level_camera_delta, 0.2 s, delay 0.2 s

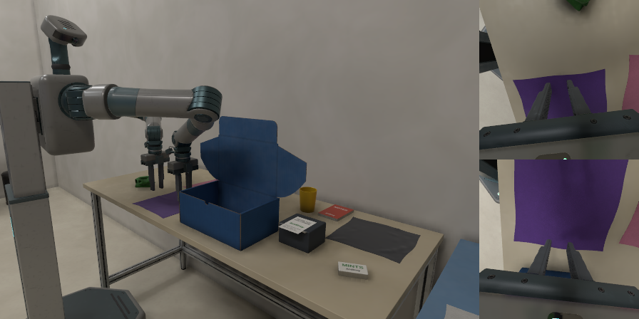R -240 473 1309, 0 100 0, 70 0 72, 36. L -396 472 1455, -1 100 0, 66 1 75, 36. Base. Camera 528, 0 23 97, 100 0 0

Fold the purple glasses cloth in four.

R502503498500496500500 L501503498500502499500
